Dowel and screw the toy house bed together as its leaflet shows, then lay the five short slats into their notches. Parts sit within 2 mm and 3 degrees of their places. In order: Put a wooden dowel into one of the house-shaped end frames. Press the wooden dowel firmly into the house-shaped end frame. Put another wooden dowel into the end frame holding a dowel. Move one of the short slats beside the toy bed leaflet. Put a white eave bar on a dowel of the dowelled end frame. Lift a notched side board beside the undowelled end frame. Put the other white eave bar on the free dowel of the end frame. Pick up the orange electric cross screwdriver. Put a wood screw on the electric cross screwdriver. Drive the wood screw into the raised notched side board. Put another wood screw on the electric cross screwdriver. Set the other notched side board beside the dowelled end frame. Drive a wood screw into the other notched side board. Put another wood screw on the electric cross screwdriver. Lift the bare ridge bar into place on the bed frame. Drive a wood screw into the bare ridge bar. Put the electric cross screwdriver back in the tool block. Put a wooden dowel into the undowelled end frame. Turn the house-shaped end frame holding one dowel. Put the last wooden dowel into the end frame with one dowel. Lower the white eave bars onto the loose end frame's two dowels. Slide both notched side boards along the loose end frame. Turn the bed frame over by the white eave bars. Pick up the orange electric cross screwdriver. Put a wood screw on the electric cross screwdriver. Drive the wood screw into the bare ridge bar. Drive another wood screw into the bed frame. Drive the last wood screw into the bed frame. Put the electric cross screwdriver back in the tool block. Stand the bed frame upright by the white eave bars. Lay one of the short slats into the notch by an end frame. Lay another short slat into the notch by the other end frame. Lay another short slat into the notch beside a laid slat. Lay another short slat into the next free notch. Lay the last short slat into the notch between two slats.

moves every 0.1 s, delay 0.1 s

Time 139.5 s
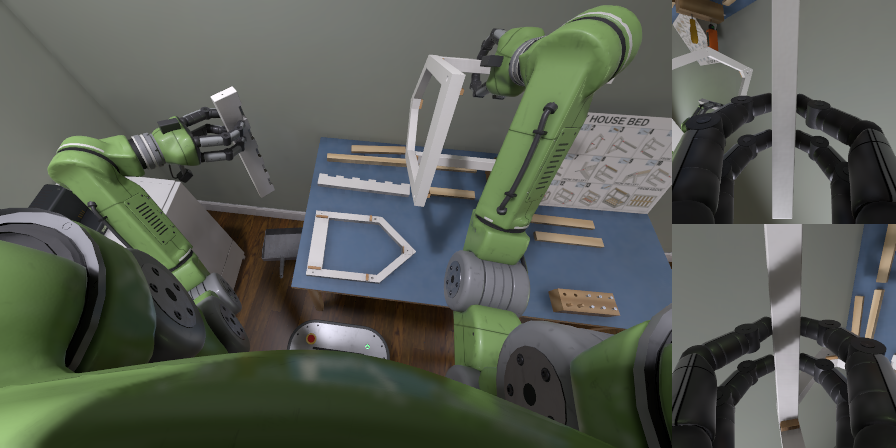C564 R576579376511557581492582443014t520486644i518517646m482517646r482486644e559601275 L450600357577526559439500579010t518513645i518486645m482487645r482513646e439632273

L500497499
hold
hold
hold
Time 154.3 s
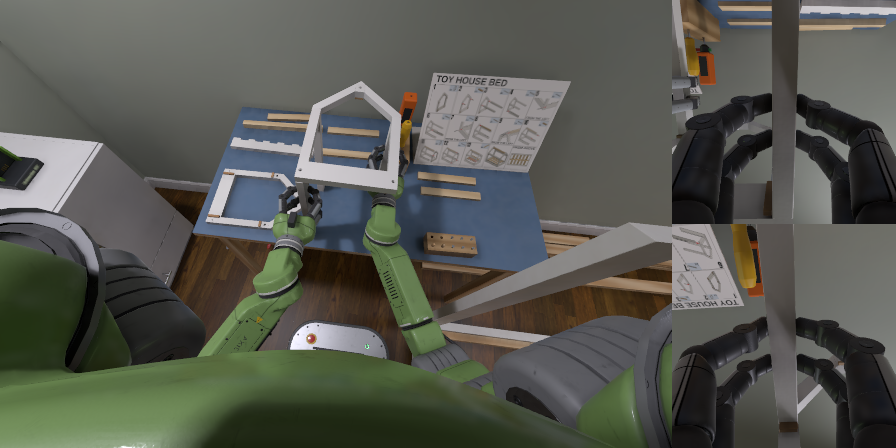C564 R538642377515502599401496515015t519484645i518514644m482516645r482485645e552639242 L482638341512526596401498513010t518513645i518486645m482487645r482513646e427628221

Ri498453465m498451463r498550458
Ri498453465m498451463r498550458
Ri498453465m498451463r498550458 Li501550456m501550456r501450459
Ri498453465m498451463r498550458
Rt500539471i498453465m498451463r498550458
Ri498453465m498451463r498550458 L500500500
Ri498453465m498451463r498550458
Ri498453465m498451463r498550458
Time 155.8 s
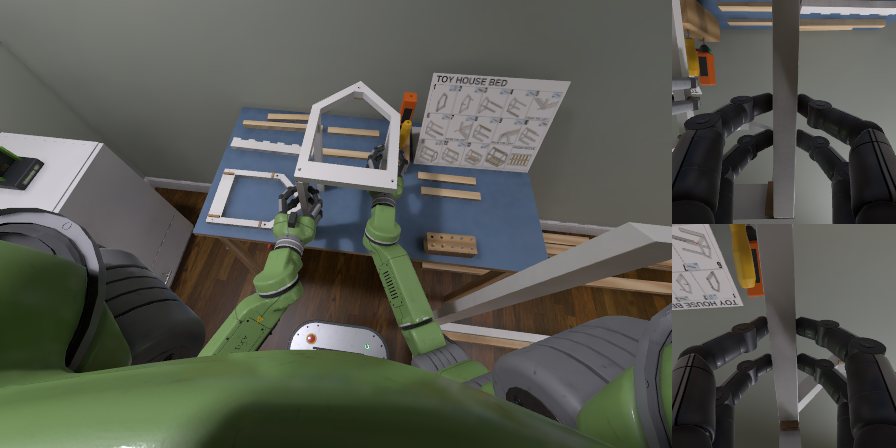C564 R538642378515502599401495515018t520482646i518516646m482518646r482484647e552639242 L482638342512526596401498513014t518515646i518485646m482485646r482515647e427628221

Rt500499500i500501499m500500499r500499499 Lt500501499i500499499m500499499r500501499
R501500500500501500500t500495500i500505500m500504499r500494500 Lt500504499i500496499m500495499r500505499
Rt499491500i500509500m500507500r500490500 Lt500509500i500491500m500491500r500510500
R501499500500500500500t499493501i500509501m500509501 Lr500509500
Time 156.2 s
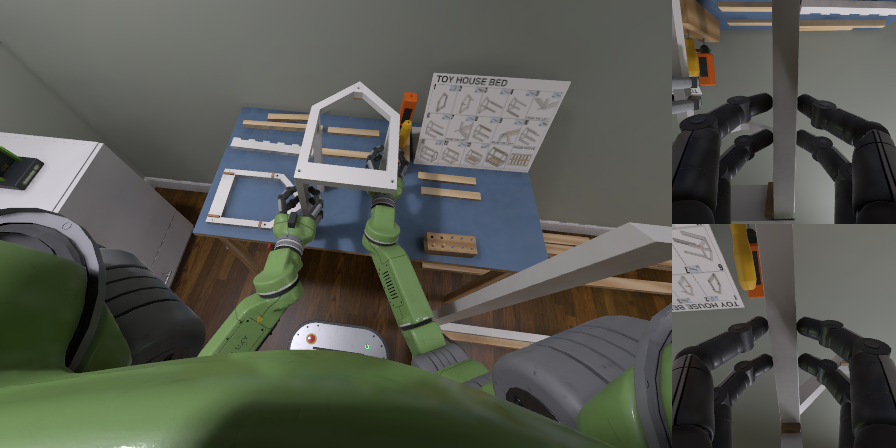C564 R538643377516502599401495516025t520479646i518520645m482521645r482480646e552639242 L482639341512526596401498513020t518518645i518482645m482482646r482518646e427628221

Ri500506501m500506501 Lt500505501r500505500
Ri500502501m500502501 Li500498501
hold
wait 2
R500500500
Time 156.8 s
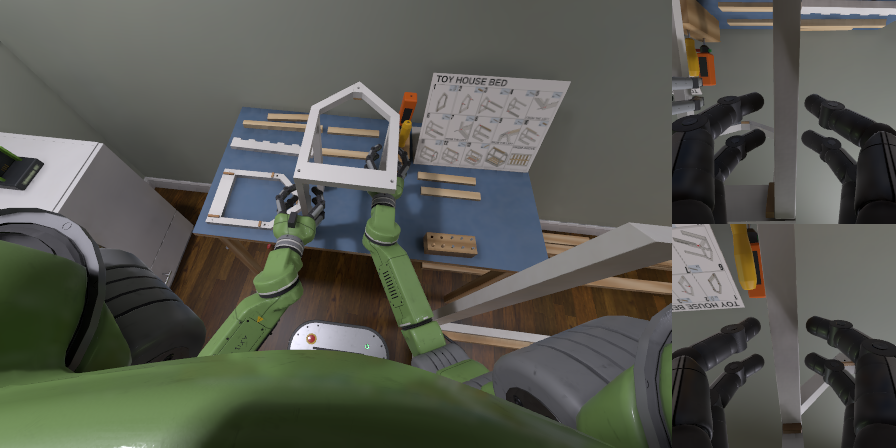C564 R538643378515502599401495515038t519473647i518527647m482527647r482473646e551639242 L482639341512526596401498513034t518525646i518475647m482475646r482525646e427628221

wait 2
R498499487t500498500i500502500m500502500r500498500
R497499474t500492500i500508500m500508500r500492500
R496499469501501499500t500491500i500509500m500509500r500491500
R497500470503502498500
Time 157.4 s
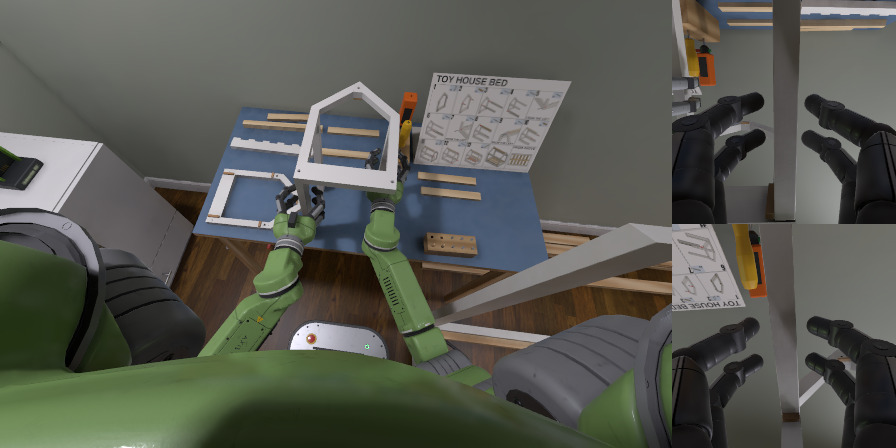C564 R537643372515503599401495515042t519471647i518529647m482529647r482471646e553638237 L482639341512526596401498513034t518525646i518475647m482475646r482525646e427628221

R498504474507505496500
R499507478511508494500
R500509477515508495500
R501511473516507498500
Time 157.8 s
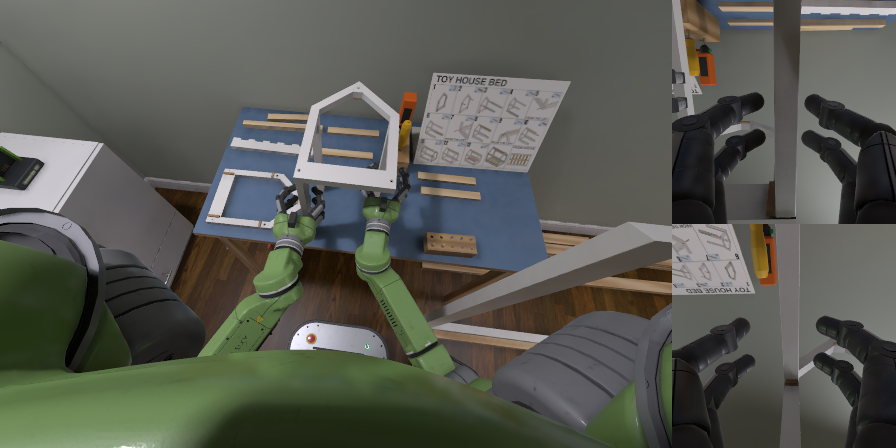C564 R536644360524490597403499524055t519464647i518535647m482536647r482464646e557639232 L482638342512526596401498513034t518525646i518475647m482475646r482525646e427628221

R502512470516505502500
R503512469516502505500
R505513469514500508500
R507512470513499510500
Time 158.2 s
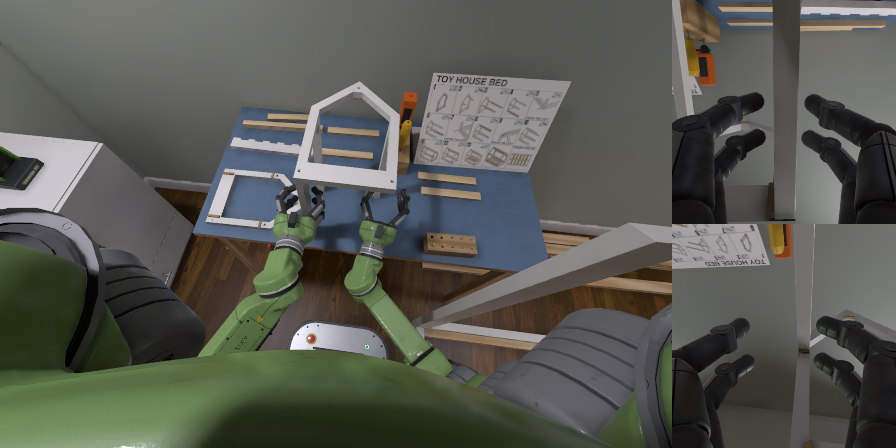C564 R537648348529471591404492528055t519464647i518535647m482536647r482464646e559639231 L482639341512526596401498513034t518525646i518475647m482475646r482525646e427628221

R507511472512498513500
R508511474510497515500
R508510476508496516500
R508508478507495516500
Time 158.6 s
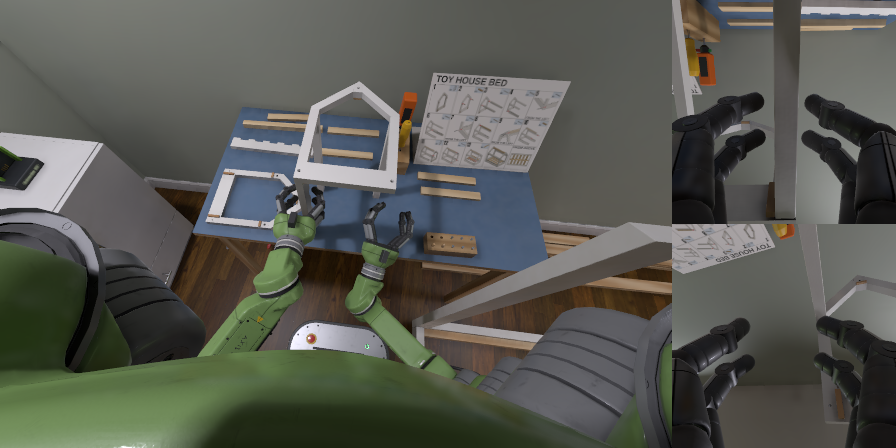C564 R540653334533462586408467520055t519464647i518535647m482536647r482464646e563639229 L482639342512526596401498513034t518525646i518475647m482475646r482525646e427628221

R508506480506495516500
R508506482506496517500
R508505484505496517500
R507504486504496517500
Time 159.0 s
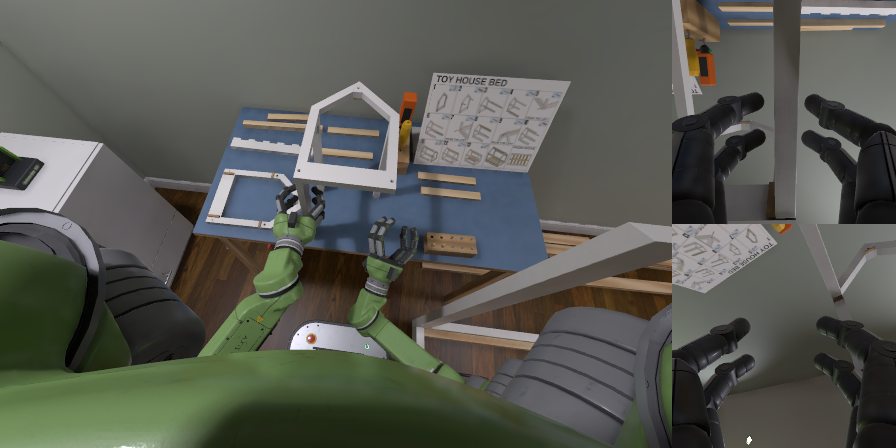C564 R543656326536462585418443509055t519464647i518535647m482536647r482464646e567638227 L482638342512526596401498513034t518525646i518475647m482475646r482525646e427628221

R507503487503496517500
R507503488503496517500
R508502490503496517500
R508501491502496517500
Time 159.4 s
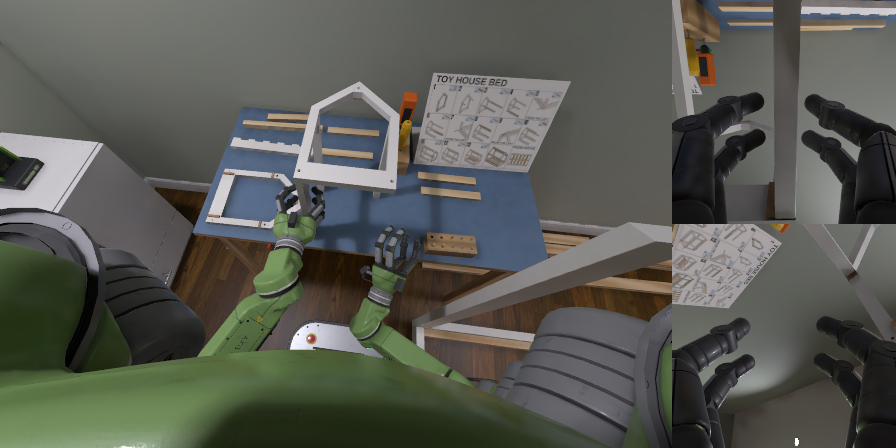C564 R546658320539468586435424501055t519464647i518535647m482536647r482464646e573636225 L482638342512526596401498513034t518525646i518475647m482475646r482525646e427628221

R507500492502496517500
R507500493502496517500
R507500495501497518500
R507500496501497518500
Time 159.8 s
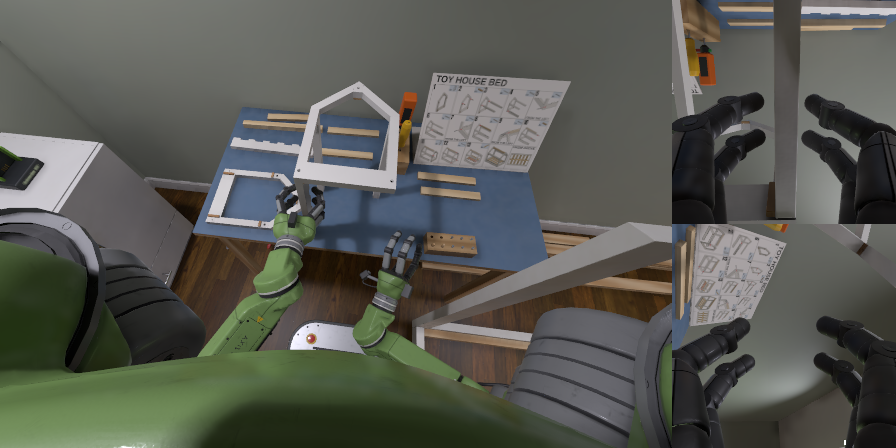C564 R550658317541476588457410496055t519464647i518535647m482536647r482464646e578634223 L482638342512526596401498513034t518525646i518475647m482475646r482525646e427628221

R507499497501497518500
R507498497501497517500
R507498498501497517500
R508498500500497518500
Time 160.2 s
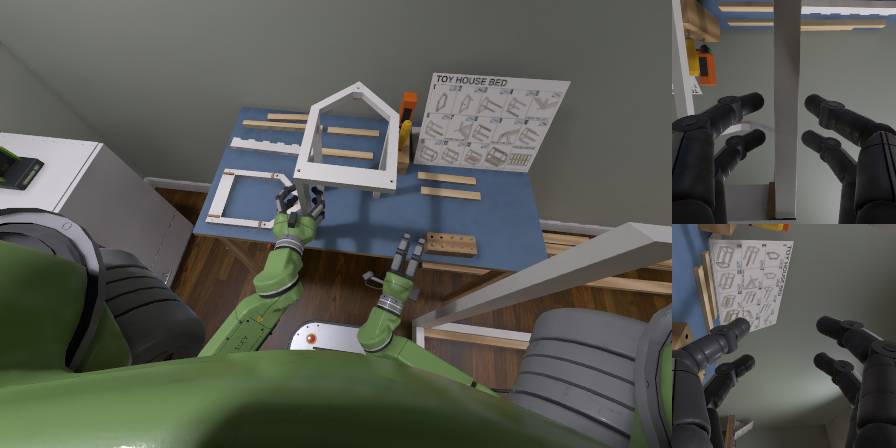C564 R552658316542485589480402493055t519464647i518535647m482536647r482464646e582632221 L482638342512526596401498513034t518525646i518475647m482475646r482525646e427628221

R507497502500498518500
R507497503500498518500
R507497504500498517500
R507497504500498516500
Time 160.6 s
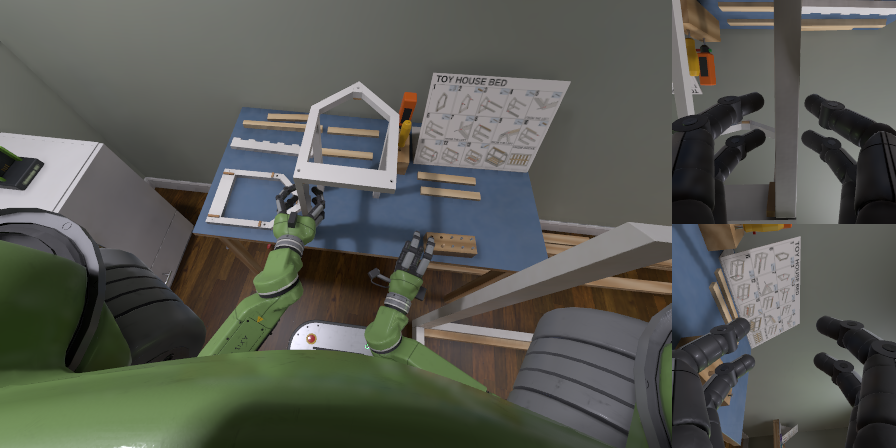C564 R556657317541498591511401493055t519464647i518535647m482536647r482464646e584628214 L482638342512526596401498513034t518525646i518475647m482475646r482525646e427628221

R504498503500499510500
hold
hold
hold
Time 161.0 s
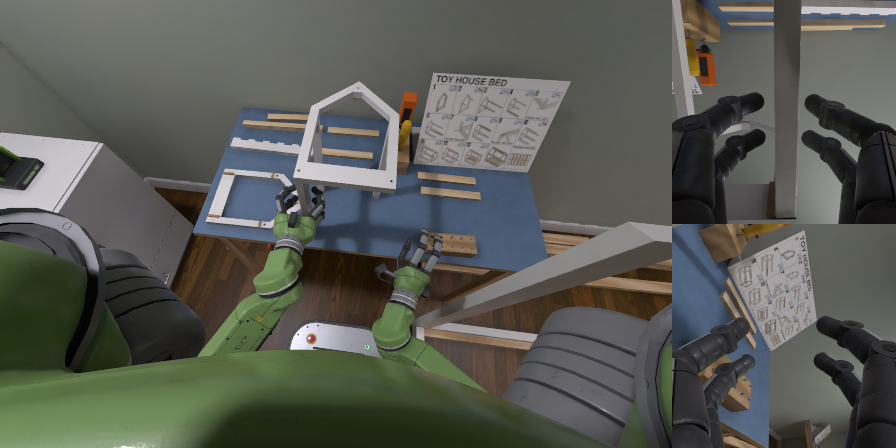C564 R557657318540503591522403493055t519464647i518535647m482536647r482464646e584627211 L482638342512526596401498513034t518525646i518475647m482475646r482525646e427628221

hold
hold
R500500501
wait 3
R503499503500499508500
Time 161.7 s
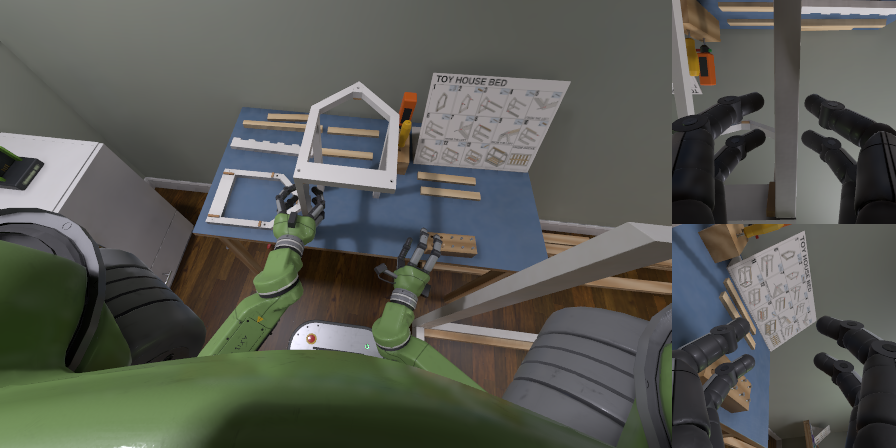C564 R557657318540503591522403493055t519464647i518535647m482536647r482464646e583627211 L482638342512526596401498513034t518525646i518475647m482475646r482525646e427628221

R506497507499498516500
R507495510499498518500
R507494512499499518500
R506494514499499518500
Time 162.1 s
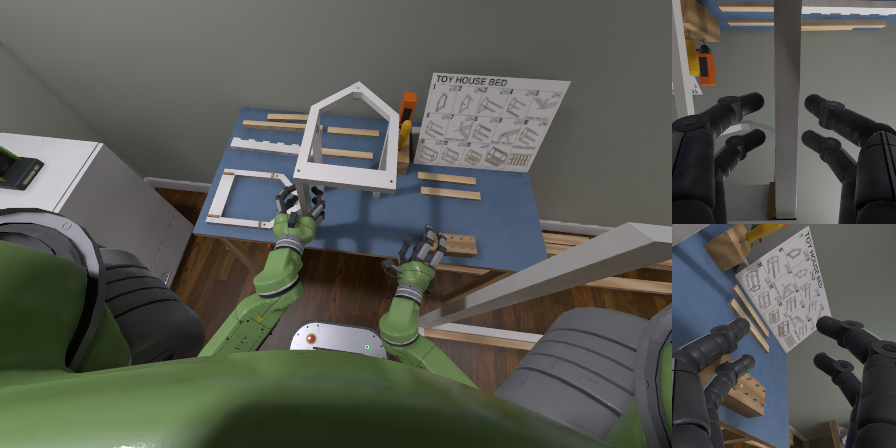C564 R559656321537511592540408494055t519464647i518536647m482536647r482464646e579626204 L482638342512526596401498513034t518525646i518475647m482475646r482525646e427628221

R506494516499498518500
R506494518498498518500
R506493521498499518500
R506492525499499518500
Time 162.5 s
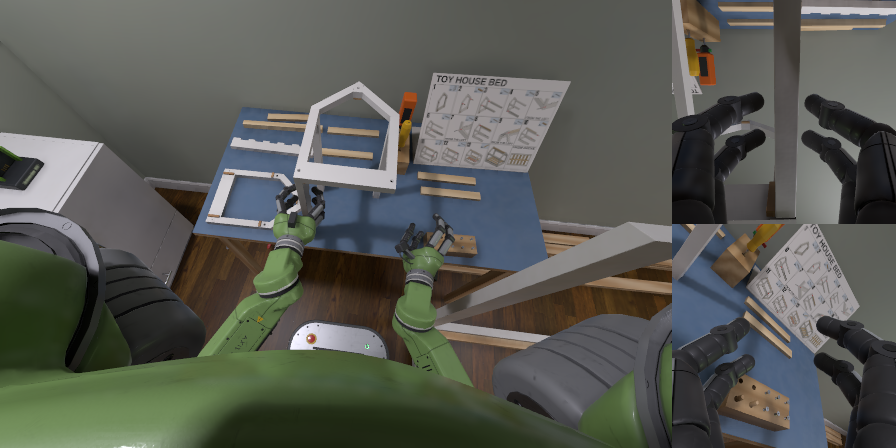C564 R562654329531523592566425497056t519464647i518536647m482536647r482464646e562627199 L482638342512526596401498513034t518525646i518475647m482475646r482525646e427628221

R506492528499499518500
R505492530498500517500
R504492531498500516500
R503492532498499515500
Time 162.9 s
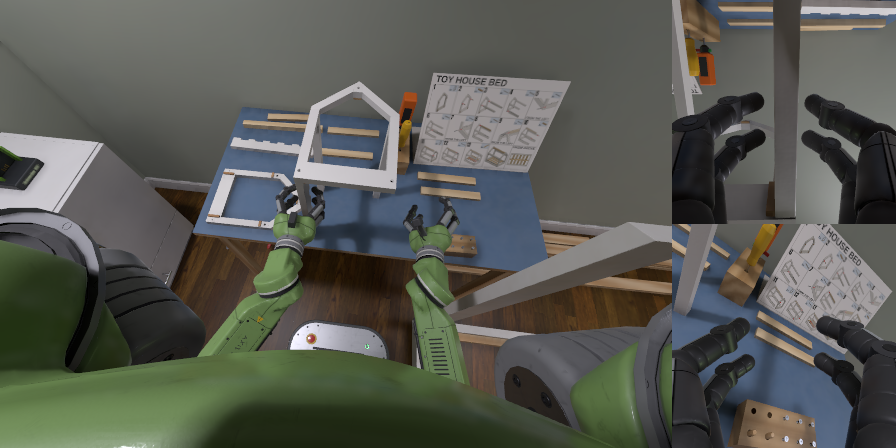C564 R565651340524530592581442498056t519464647i518536647m482536647r482464646e554630206 L482638342512526596401498513034t518525646i518475647m482475646r482525646e427628221

R502493533498499514500
R501493533497499513500
R501493533497499512500e499510539
R500494532498500511500e501509539
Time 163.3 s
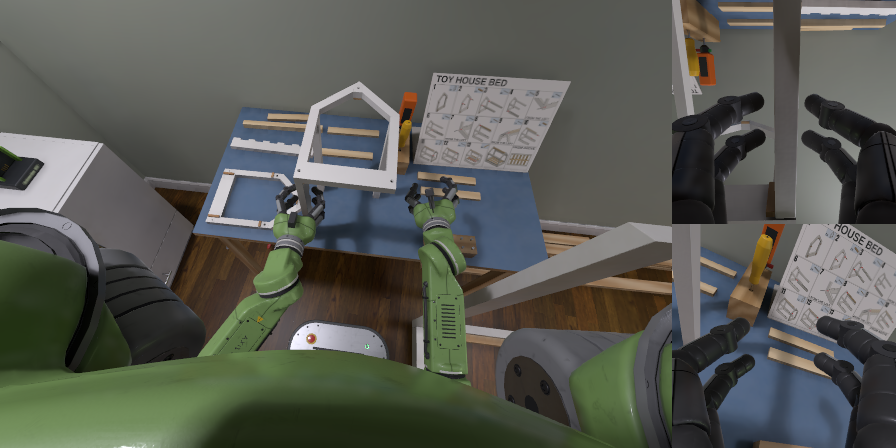C564 R566648356516538591592462500056t519464647i518536647m482536647r482464646e550636225 L482638342512526596401498513034t518525646i518475647m482475646r482525646e427628221

R500495532498500510500e503507538 Le500498501
R500494533499500509500
R500494533499500508500
R499495532498500508500
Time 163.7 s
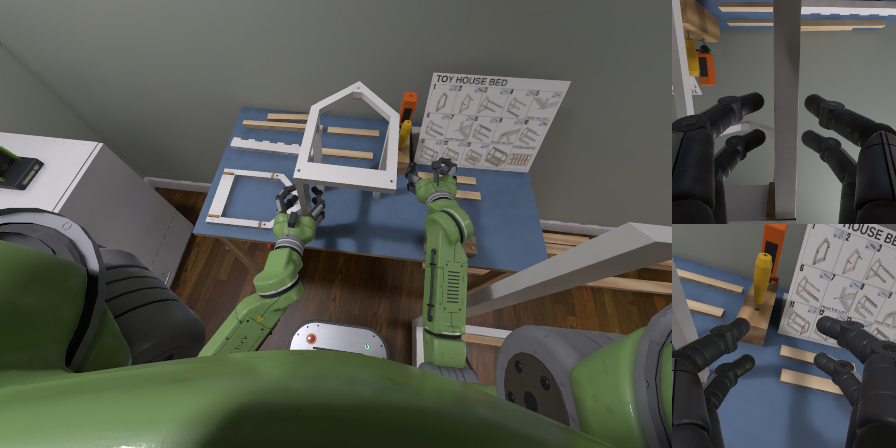C564 R566646371510541591597476501056t519464647i518536647m482536647r482464646e551638241 L482639341512526596401498513034t518525646i518475647m482475646r482525646e427627221

R498495532498500507500
R498495532499500506500
R497496532499500506500
R497496532499500506500
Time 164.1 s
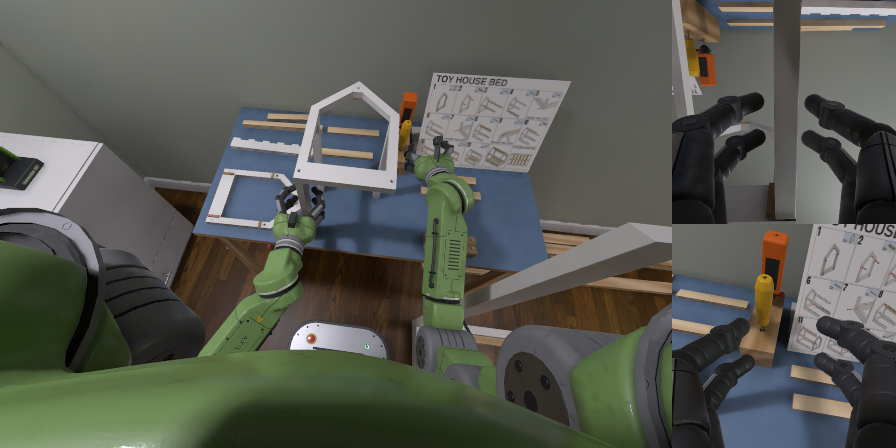C564 R565644383506544590599484501056t519464647i518536647m482536647r482464646e553637253 L482639341512526596401498513034t518525646i518475647m482475646r482525646e427627221

R497496532499500505500
R497497532499500505500
R496497532499500505500
R496497532499500504500
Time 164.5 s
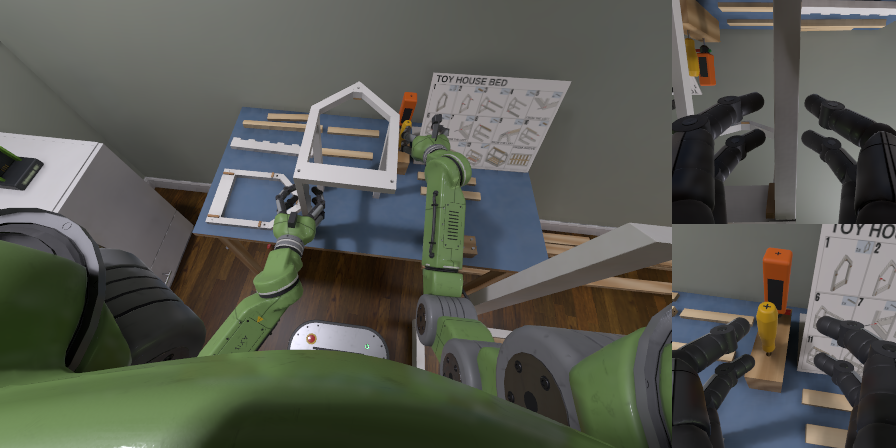C564 R564643398503546589600493501056t519464647i518536647m482536647r482464646e554633268 L482639341512526596401498513034t518525646i518475647m482475646r482525646e427627221

R496498531500500504500
R496500531500500503500
R496502531499500502500
R497505528
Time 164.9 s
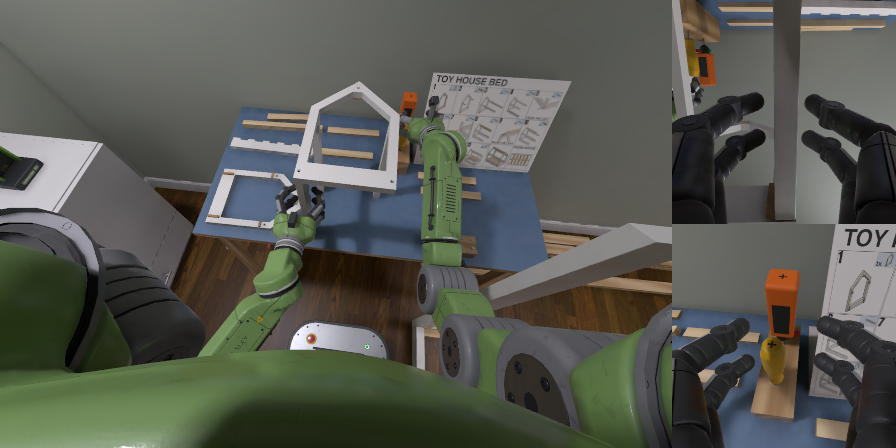C564 R562643414500547588600499501056t519464647i518536647m482536647r482464646e555626284 L482638341512526596401498513034t518525646i518475647m482475646r482525646e427627221

R499509522500500501500
R500507511
R500502502
hold
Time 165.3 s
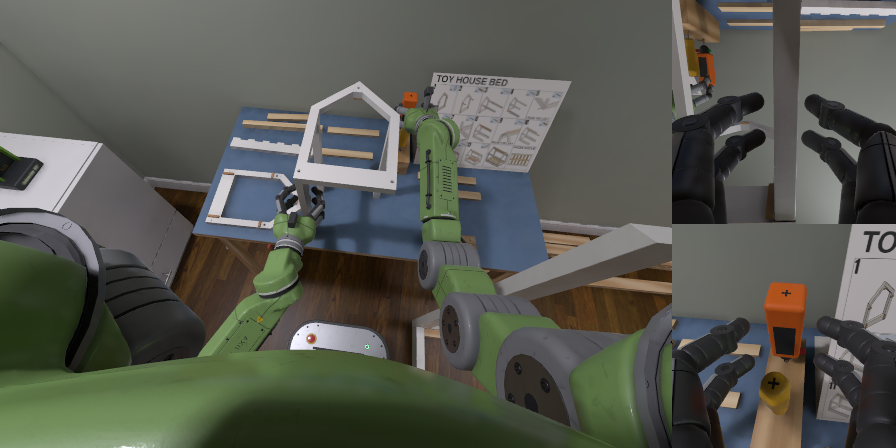C564 R561645422499547588600500501056t519464647i518536647m482536647r482464646e556623290 L482639341512526596401498513034t518525646i518475647m482475646r482525646e427627220

R500499498
hold
hold
R501504510
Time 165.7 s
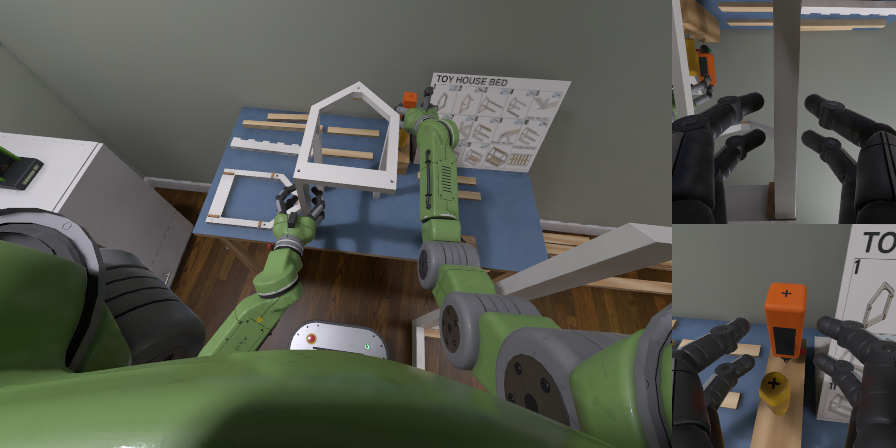C564 R561645422499547588600500501056t519464647i518536647m482536647r482464646e555623290 L482638341512526596401498513034t518525646i518475647m482475646r482525646e427627221

R503509520
R502510523500500500500
R501510521
R500508517
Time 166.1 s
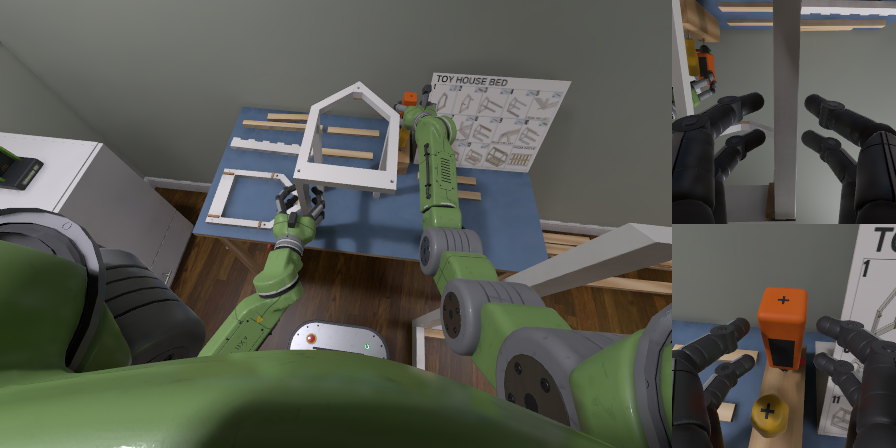C564 R562649429499547588600500501056t519464647i518536647m482536647r482464646e556618297 L482639341512526596401498513034t518525646i518475647m482475646r482525646e427627221

R500506512
R500502505
R500499501
hold
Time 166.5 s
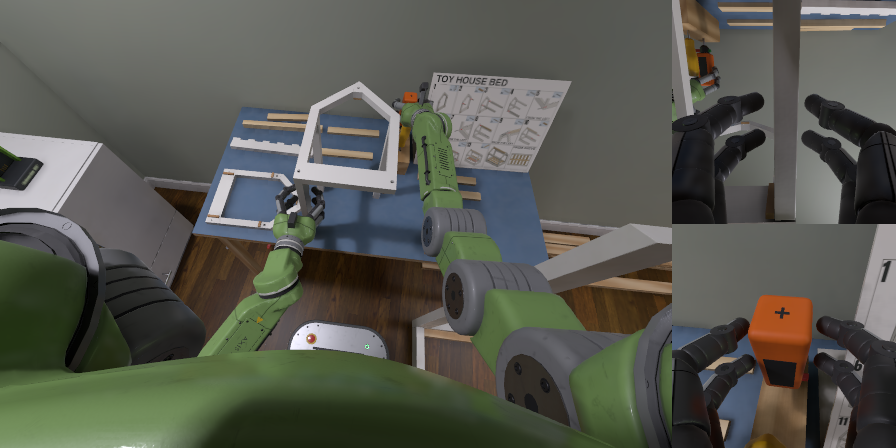C564 R562652435499547588600500501056t519464647i518536647m482536647r482464646e556612303 L482639341512526596401498513034t518525646i518475647m482475646r482525646e427627220

Rt500506500i500494500m500494500r500505500
Rt500511500i500489500m500489500r500511500
Rt500512500i500488500m500488500r500512500
Rt500507500i500490500m500489500r500511500
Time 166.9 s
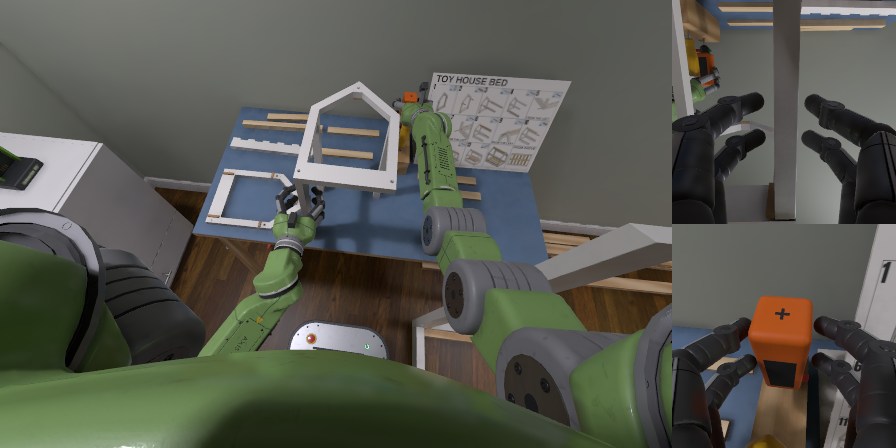C564 R562652435499547588600500501042t519471647i518529647m482529647r482470646e556612303 L482638341512526596401498513034t518525646i518475647m482475646r482525646e427627220

Rt500510496i500482494m500485495r500516495
Rt500526488i500460480m500463482r500538482
Rt500540477i500445462m500448464r500554464
Rt500540477i500445462m500448463r500555463
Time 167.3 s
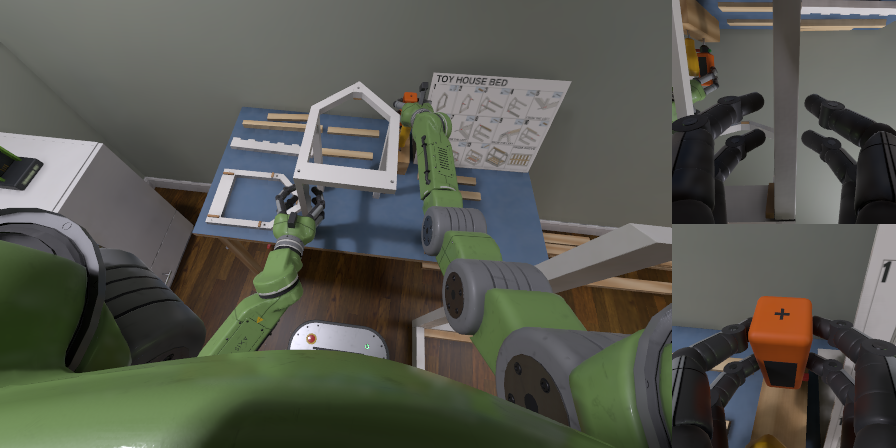C564 R562652435499547588600500501036t519475646i518526646m482525646r482473646e556612303 L482638341512526596401498513034t518525646i518475647m482475646r482525646e427627220

Rm500448464
Rr500553465
hold
Rt499538479
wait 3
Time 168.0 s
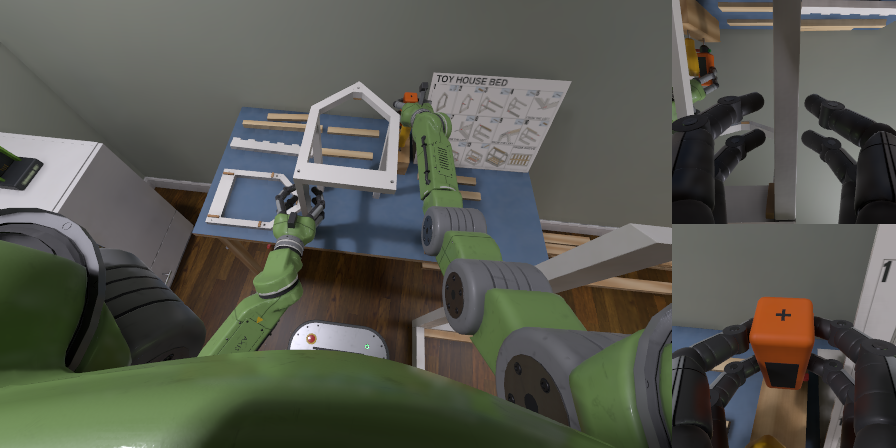C564 R562652435499547588600500501035t518476645i518526646m482525646r482474645e556612303 L482638341512526596401498513034t518525646i518475647m482475646r482525646e427627220

R500497498
hold
R501497498
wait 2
R500482498
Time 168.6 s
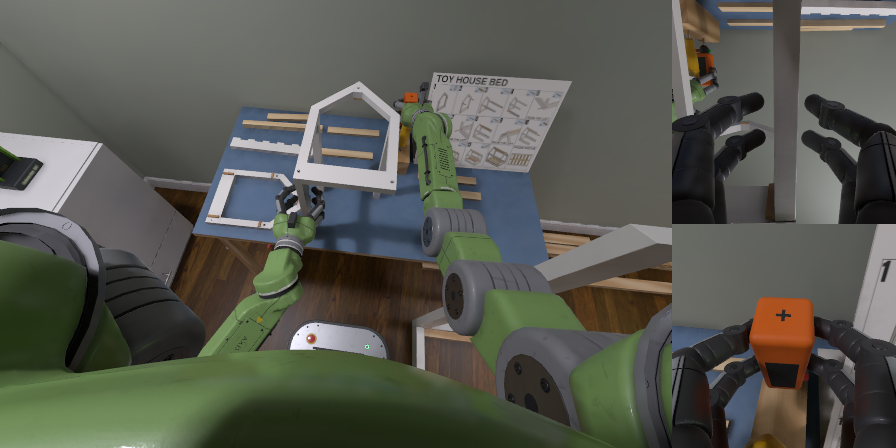C564 R562652435499547588600500501035t518476645i518526646m482525646r482474645e556612303 L482638341512526596401498513034t518525646i518475647m482475646r482525646e427627220

R500466498
R500451499
R500444498
R500438496500504500500
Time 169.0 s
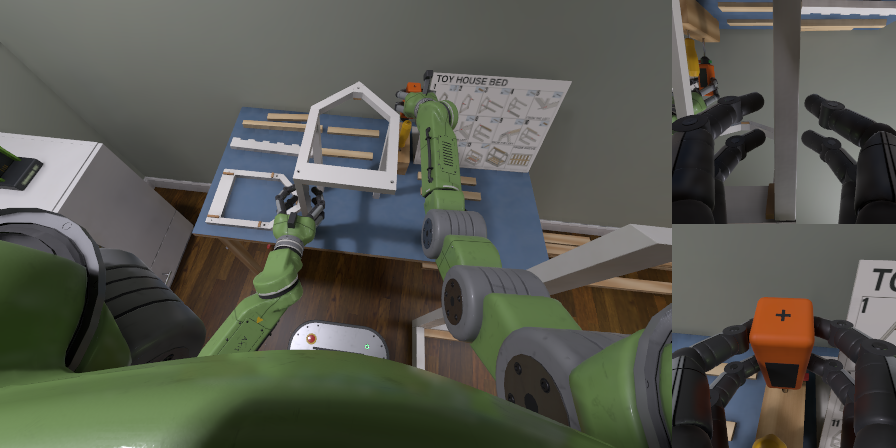C564 R562640434499547588600500501035t518476645i518526646m482525646r482474645e556612302 L481638341512526596401498513034t518525646i518475647m482475646r482525646e426627220

R501439491499508500500
R503441484500510500500
R506444476500510500500e495499498 Le501500501
R509450467500509500500
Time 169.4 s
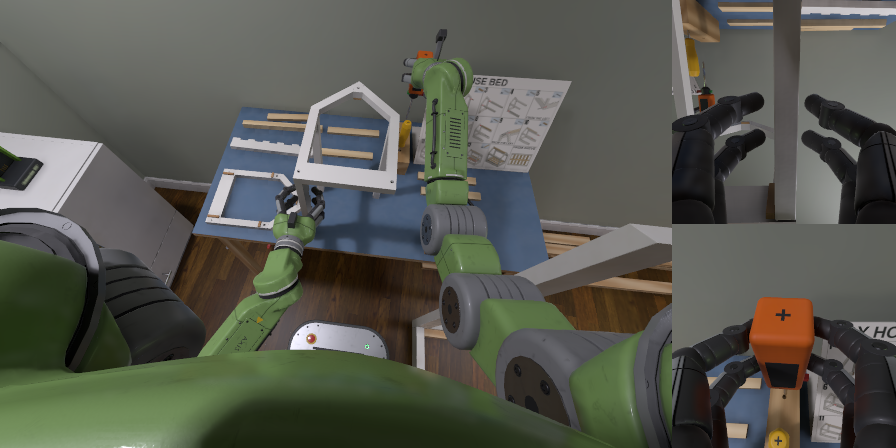C564 R563612430509547588599500490035t518476645i518526646m482525646r482474645e554609302 L482639341512526596401498513034t518525646i518475647m482475646r482525646e427627220

R511454460500509500500
R512462454499509499500
R513467450499509499500
R515475447500509500500
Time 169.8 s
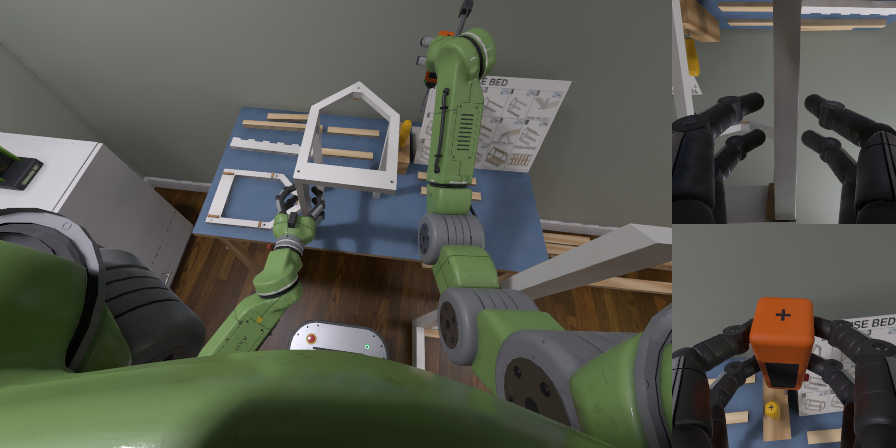C564 R568595415519547586598500478035t518476645i518526646m482525646r482474645e553611298 L482638341512526596401498513034t518525646i518475647m482475646r482525646e427627220

R516481445500509500500
R516488443499509500500
R516494443499509500500
R516500442499509500500
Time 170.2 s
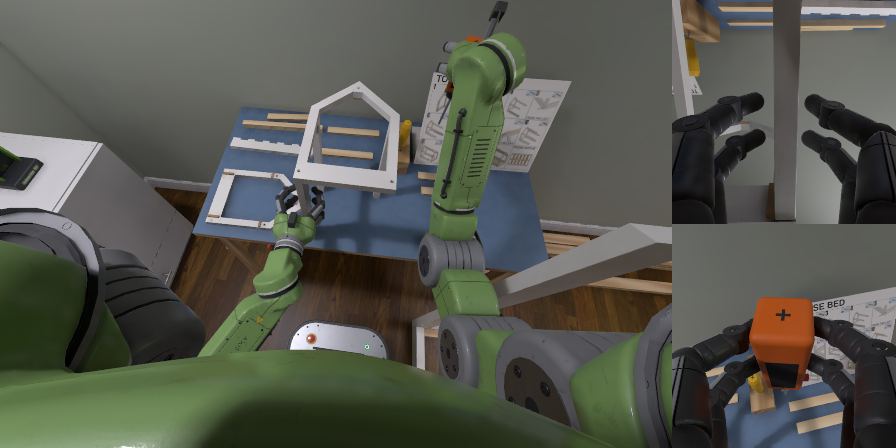C564 R574587391530547583594500466035t518476645i518526646m482525646r482474645e553615288 L482638341512526596401498513034t518525646i518475647m482475646r482525646e427627220

R516506442499509500500e500518468 Le500499500
R516512444499509500500
R516518446499509499500
R515525447499509499500
